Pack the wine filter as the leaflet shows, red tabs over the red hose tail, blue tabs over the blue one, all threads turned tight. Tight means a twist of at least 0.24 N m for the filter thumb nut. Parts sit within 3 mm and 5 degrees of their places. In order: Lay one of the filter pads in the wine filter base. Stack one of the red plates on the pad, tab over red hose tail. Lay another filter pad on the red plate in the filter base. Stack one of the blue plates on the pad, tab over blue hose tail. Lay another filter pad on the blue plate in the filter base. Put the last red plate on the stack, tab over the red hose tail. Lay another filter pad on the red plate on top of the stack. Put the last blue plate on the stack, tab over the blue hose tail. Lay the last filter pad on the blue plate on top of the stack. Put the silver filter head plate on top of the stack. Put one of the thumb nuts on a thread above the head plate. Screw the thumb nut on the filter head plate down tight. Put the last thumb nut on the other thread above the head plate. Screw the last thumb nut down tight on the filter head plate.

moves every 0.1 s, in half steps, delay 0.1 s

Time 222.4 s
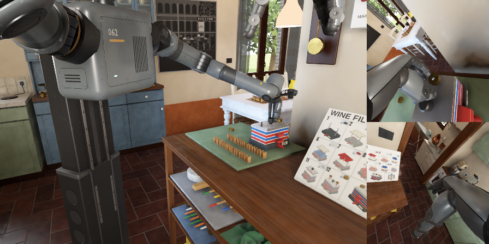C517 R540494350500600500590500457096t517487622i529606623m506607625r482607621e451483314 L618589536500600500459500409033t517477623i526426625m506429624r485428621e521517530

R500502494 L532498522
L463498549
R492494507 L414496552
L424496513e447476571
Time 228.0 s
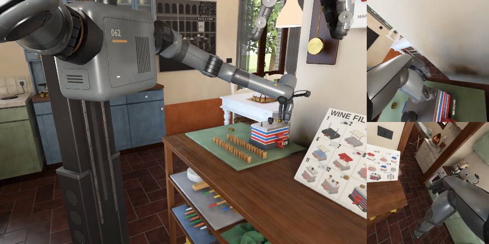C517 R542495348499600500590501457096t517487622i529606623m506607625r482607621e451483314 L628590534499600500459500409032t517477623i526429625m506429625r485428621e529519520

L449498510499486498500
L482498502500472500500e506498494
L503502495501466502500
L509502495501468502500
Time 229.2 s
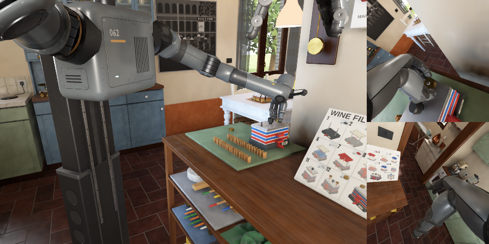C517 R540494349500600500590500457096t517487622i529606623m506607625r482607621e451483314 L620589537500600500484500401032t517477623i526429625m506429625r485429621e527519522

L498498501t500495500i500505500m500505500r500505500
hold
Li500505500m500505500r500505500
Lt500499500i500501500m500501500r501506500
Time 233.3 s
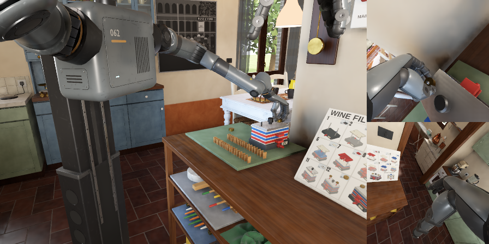C517 R541494349500600500590500457096t517487622i529606623m506607625r482607621e451483314 L619589536500600500401500483020t520470623i525434624m506433625r486439621e513504542

L498498501500516500500
L498498501500524500500
L498496501500534500500
L496498501500540500500
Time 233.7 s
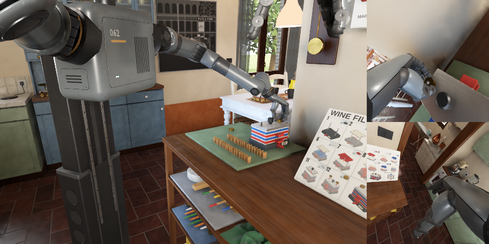C517 R540494349500600500590500457096t517487622i529606623m506607625r482607621e451483314 L619589536500600500400500498020t520470623i525434624m506433625r486439621e513503542

L496498501500540500500
L496498501501540502500t498468487
L498496501501540502500
L497496499500542500500
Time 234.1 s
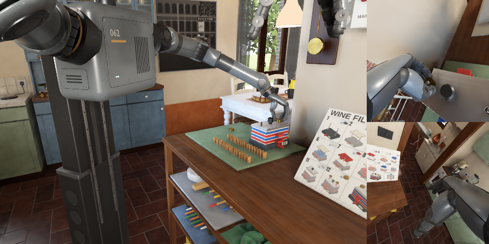C517 R541494349500600500590500457096t517487622i529606623m506607625r482607621e451483314 L619589537500600501403500526020t519470623i525433624m506433625r486439621e515502541

L496496499500540500500
L496496501498530501500
L498498501498522501500t497469486
L497496499500516500500
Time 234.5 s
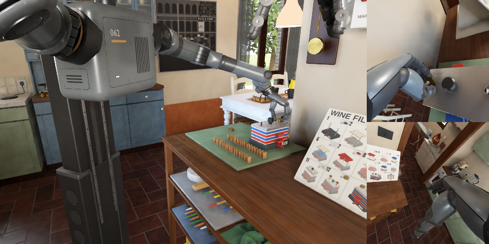C517 R541494349500600500590500457096t517487622i529606623m506607625r482607621e451483314 L619589537500600500412500548020t519470623i525434624m506433625r486439621e517507539

L497496499503514501500
L498498501501514502500
L498496501500516500500
L498496501500516500500
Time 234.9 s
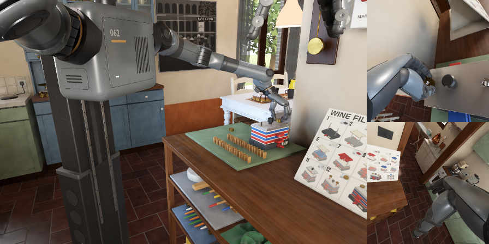C517 R541494349500600500590500457096t517487622i529606623m506607625r482607621e451483314 L619589537500600500417500556020t518470623i525434624m506432625r486439621e519509536

L498496501500516500500
L498496501500514500500
L500500500500496500500
hold
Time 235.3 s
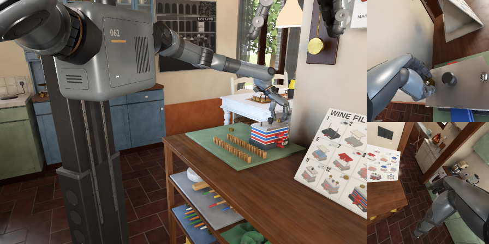C517 R541494349500600500590500457096t517487622i529606623m506607625r482607621e451483314 L619589537500600500422500562020t518470623i525434624m506432625r486439621e521511534

L498498501
hold
hold
Lt498479492i499513496m500510496
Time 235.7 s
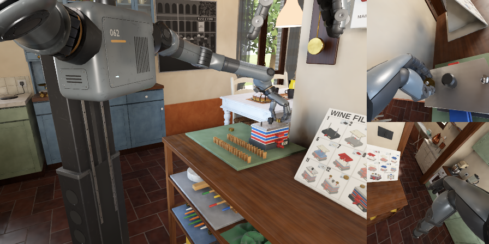C517 R540494349500600500590500457096t517487622i529606623m506607625r482607621e451483314 L619589537500600500419500559020t517470623i525434624m506432625r486439621e520510535

Lt499495498i500503499m500502499
Lt500501500i500499500m500499500r500499500
Lt500501500i500498500m500498500r500498500
Lt500501500i500498500m500498500r500497500
Lt499502500i500498500m500498500r500497500
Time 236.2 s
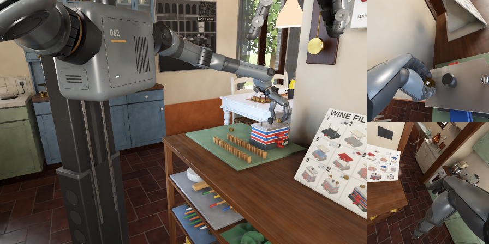C517 R540494349500600500590500457096t517487622i529606623m506607625r482607621e451483314 L619589537500600500420500560026t518473623i526431625m506430625r486437621e520510535

Lt499506500i500496500m500496500r499493500
Lm500497500r499493500
Lt500504500i500498500m500500499
Lt500501500i500501500
Lm500502500r500499500
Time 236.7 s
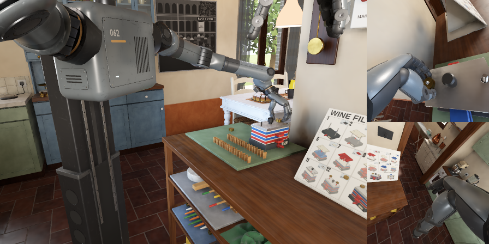C517 R540494349500600500590500457096t517487622i529606623m506607625r482607621e451483314 L619589537500600500420500560034t517478623i526428625m506426625r485430621e520510535

Li500501500
hold
L500498500
L500496500
L500490500
L500482500
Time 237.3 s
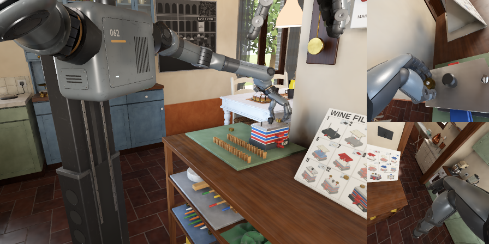C517 R540494349500600500590500457096t517487622i529606623m506607625r482607621e451483314 L619589537500600500420500560032t517478623i526429625m506428625r485429621e520510535

L500470500
L497466499
L498478501
hold
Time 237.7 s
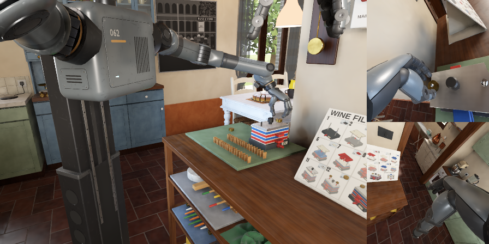C517 R540494349500600500590500457096t517487622i529606623m506607625r482607621e451483314 L619583537500600500420500560032t517478623i526429625m506428625r485429621e518507537

hold
hold
hold
L500502500500488500500
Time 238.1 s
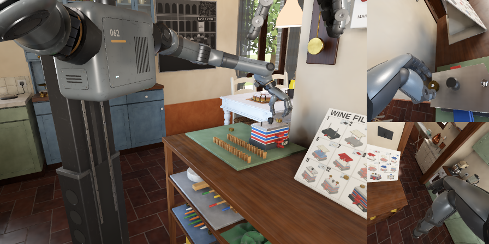C517 R541494349500600500590500457096t517487622i529606623m506607625r482607621e451483314 L619583537500600500420500560032t517478623i526429625m506428625r485429621e518507538

L500502500500474500500
L501504502502460499500
L502506499502448499500
L502508499500446500500
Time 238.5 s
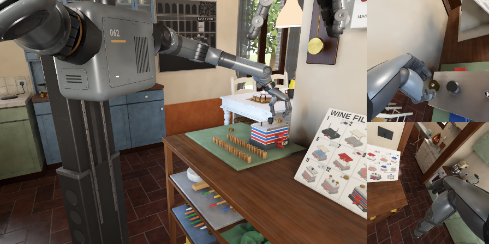C517 R540494349500600500590500457096t517487622i529606623m506607625r482607621e451483314 L619583537500600501409500540032t517478623i526429625m506428625r485429621e516504540

L501508497500448500500
L501508497499454498500
L503508497497462499500i500501500m500502500r500501500e490512503
L502516499497476499500t500496501i500505500m500506500r500505500e494522500
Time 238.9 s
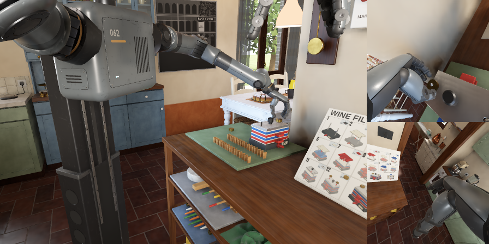C517 R540494349500600500590500457096t517487622i529606623m506607625r482607621e451483314 L619585537500600501400500506032t517478623i526429625m506428625r485429621e514498543

L501526502
L500520500t500496500i500505500m500506500r500505500
L500508500i500499500m500501500r500505500
Lt501489497i500505499m500503499r500505500
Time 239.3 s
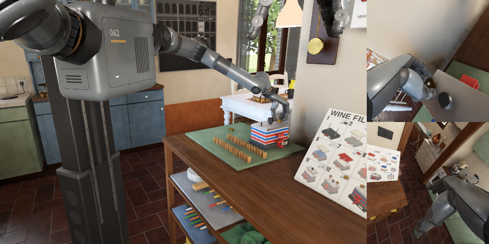C517 R540494349500600500590500457096t517487622i529606623m506607625r482607621e451483314 L620589536500600500400500499026t517476624i525433625m506434625r486434621e514502542

Lt502475492i499512496m500507497
Lt504464485i498520493m500511495
Li498520493m500512495
Lt504465486i498520493r500501500
Lm500513495
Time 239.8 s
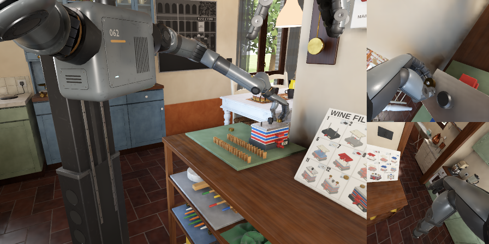C517 R540494349500600500590500457096t517487622i529606623m506607625r482607621e451483314 L619589536500600500400500498022t517472623i525434624m506434625r486439621e514503542

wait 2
L503500501500516500500
L503502501500532500500
L503502501500538500500
L502500499501540502500
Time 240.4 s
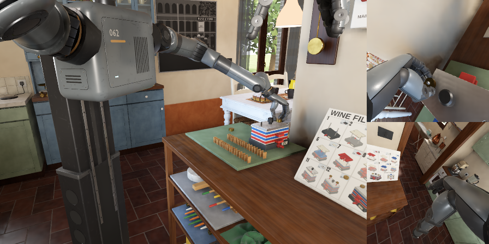C517 R540494349500600500590500457096t517487622i529606623m506607625r482607621e451483314 L619589537500600500400500509021t517472623i525434624m506435624r486439621e515502542

L499500498501540502500i498521492m500510496
L499500496500542500500
L498500494500542500500
L498500494500540500500
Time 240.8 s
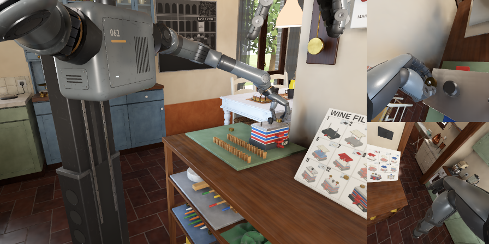C517 R541494349500600500590500457096t517487622i529606623m506607625r482607621e451483314 L620589538500600500407500537021t520472623i525432625m506437624r486439621e516505539

L498500492500532500500t500467486i498524492m500508497
L498500492500522500500
L498500492501518502500
L498500492501516502500t498467486i498525491
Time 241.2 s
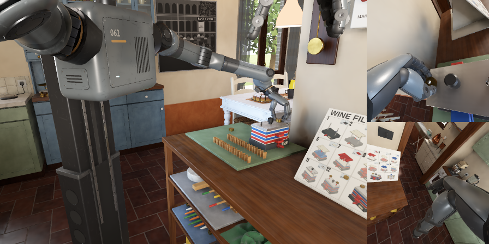C517 R541494349500600500590500457096t517487622i529606623m506607625r482607621e451483314 L620589538501600500417501556020t521471623i525431625m506437624r486439621e520510535

L498500492500516500500
L498500492500516500500
hold
L499498498500496500500t497467486
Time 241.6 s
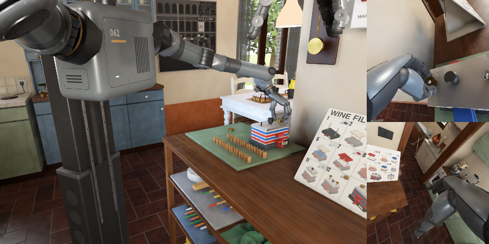C517 R541494349500600500590500457096t517487622i529606623m506607625r482607621e451483314 L620589538501600500423501563020t521471623i525431625m506437624r486439621e522511532

hold
hold
hold
Lt497467485
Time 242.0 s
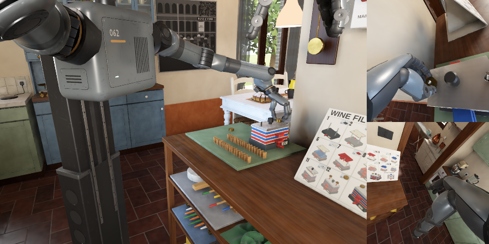C517 R540494349500600500590500457096t517487622i529606623m506607625r482607621e451483314 L620589538501600500421501561020t520471623i525432625m506437624r486439621e522511533

L499498498t498482495i499513497m500504499
Lt501500500i500501500m500501500
Lt501501500i500499500m500499500r500499500
Lt500501500i500499500m500498500r500498500
R500500500 Lt499501500i500498500m500497500r500497500
Lt499501500i500497500m500497500r500496500
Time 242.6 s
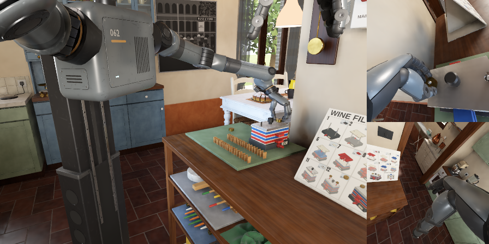C517 R540494349500600500590500457096t517487622i529606623m506607625r482607621e451483314 L620589538501600500421501562025t520475624i526430625m506436625r486438621e522511533

Lt498504500i500496500m500493500r499491500
Lt497504499i500498499m500493499
Lt497503500i500501500m500495500
Lt498500500i500502500m500499500
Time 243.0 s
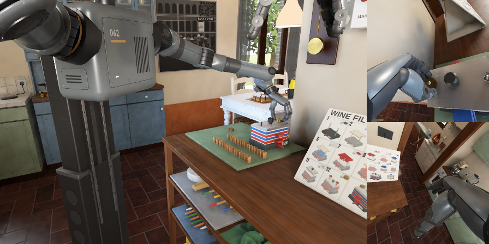C517 R540494349500600500590500457096t517487622i529606623m506607625r482607621e451483314 L620589537501600500422501562033t519478624i526427625m506429625r485431621e522511533

hold
Lt500499500
Lm500501500
L500498500
L500494500
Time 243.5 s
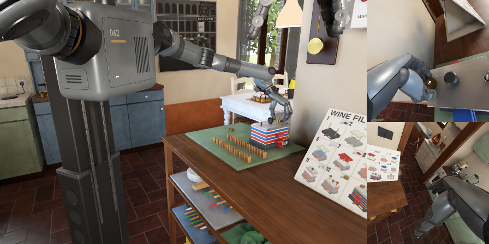C517 R540494349500600500590500457096t517487622i529606623m506607625r482607621e451483314 L620589538501600500422501562033t517478624i526428625m506429625r485429621e522511533

L500488500
R497500499 L499480498
L499468498
L498468501500492500500t500505500i500495500m500494500r500495500
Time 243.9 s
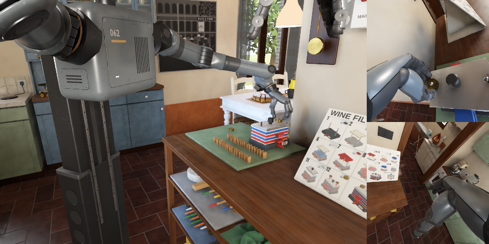C517 R540494349500600500590500457096t517487622i529606623m506607625r482607621e451483314 L620586537501600500422501562032t517478624i526428625m506429625r485429621e521510534

L497478505500480500500t500507500i501493500m500493500r499493500
L494490508499470503500
L493492511497460503500m500497500
L490494516495454504500
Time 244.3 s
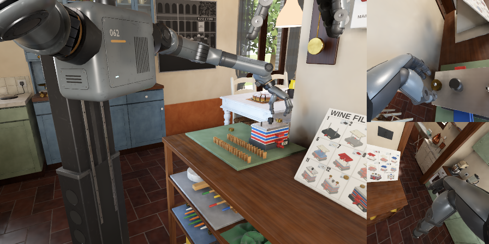C517 R540494349500600500590500457096t517487622i529606623m506607625r482607621e451483314 L619581539500600500412500548045t517484624i526422625m506422625r485422621e517505539

L484494522493452504500
L477496532492450507500
L469498541490448509500e485448513
L462502552492444513500
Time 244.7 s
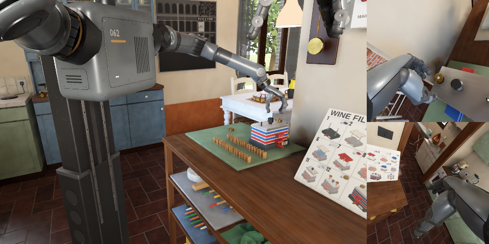C517 R540494349500600500590500457096t517487622i529606623m506607625r482607621e451483314 L615580544497600494401497513046t517485624i526422625m506422625r485422621e512496544

L454504562490440516500
L445512567491438518500
L439514573493438519500
L435518575497438518500
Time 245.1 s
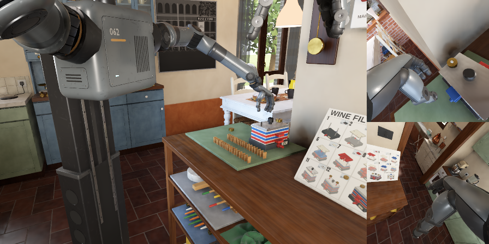C517 R540494349500600500590500457096t517487622i529606623m506607625r482607621e450482313 L604582557489598485406485470046t517485624i526422625m506422625r485422621e509487546

L433522573501438516500
L430526566505438515500
L432528557508438512500
L438530549511438509500
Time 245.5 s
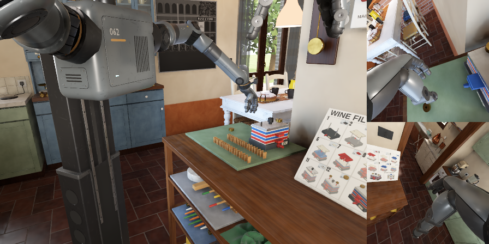C517 R540494349500600500590500457096t517487622i529606623m506607625r482607621e450482313 L589587573486597480432476431046t517485624i526422625m506422625r485422621e507482547

L443532541515438508500
L447534531518438505500
L452534521519438500500
L458536513518438497500
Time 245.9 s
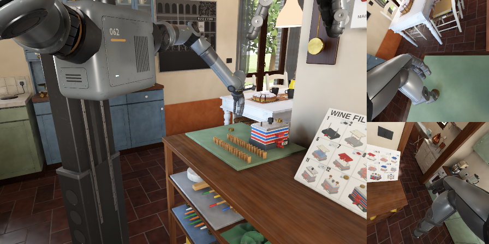C517 R540494349500600500590500457096t517487622i529606623m506607625r482607621e450482313 L577594581490598485471483406046t517485624i526422625m506422625r485422621e506484548

L464538507518438497500
L473538502517438495500
L479540498515440495500
L486536496511448496500
